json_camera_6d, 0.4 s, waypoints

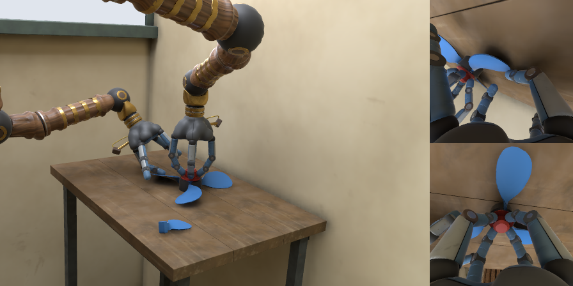R -75 87 1496, -7 96 27, 0 27 -96, 33, tips 0 -26 179, 26 0 179, 0 27 180, -26 0 180. L -162 83 1595, 58 81 5, -77 53 35, 31, tips 0 25 179, 146 0 157, 0 -25 179, -143 0 160. Base. Camera 550, 7 -96 -27
{"right": {"position": [-0.075, 0.087, 1.496], "rotation": [0.998, 0.066, 0.021, 0.003, 0.267, -0.964], "gripper": 0.033, "thumb": [0.000, -0.026, 0.179], "index": [0.026, 0.000, 0.179], "middle": [0.000, 0.027, 0.180], "ring": [-0.026, 0.000, 0.180]}, "left": {"position": [-0.162, 0.083, 1.595], "rotation": [-0.258, 0.238, -0.936, -0.770, 0.534, 0.348], "gripper": 0.031, "thumb": [0.000, 0.025, 0.179], "index": [0.146, 0.000, 0.157], "middle": [0.000, -0.025, 0.179], "ring": [-0.143, 0.000, 0.160]}, "base": [0.000, 0.000, 0.000]}

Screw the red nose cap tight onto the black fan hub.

{"right": {"position": [-0.075, 0.089, 1.497], "rotation": [0.758, 0.221, -0.614, -0.649, 0.156, -0.745], "gripper": 0.015, "thumb": [0.000, -0.011, 0.172], "index": [0.007, 0.000, 0.169], "middle": [-0.001, 0.005, 0.168], "ring": [-0.005, 0.000, 0.168]}, "left": {"position": [-0.162, 0.083, 1.595], "rotation": [-0.258, 0.239, -0.936, -0.771, 0.533, 0.349], "gripper": 0.031, "thumb": [0.000, 0.025, 0.179], "index": [0.146, 0.000, 0.158], "middle": [0.000, -0.025, 0.179], "ring": [-0.147, 0.000, 0.157]}, "base": [0.000, 0.000, 0.000]}
